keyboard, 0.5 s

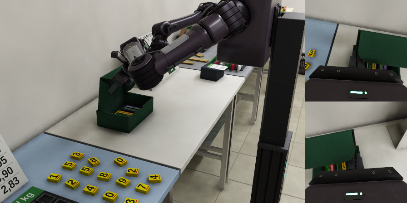R -81 594 1637, -54 78 32, 52 1 85, 2. L -177 593 1442, -59 78 23, 36 -1 93, 2. Base. Camera 783, 0 41 91, 100 0 0

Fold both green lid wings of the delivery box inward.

R> d6 f27 s4 i7 j15 z2 L> d7 f28 s1 i7 j15 z2
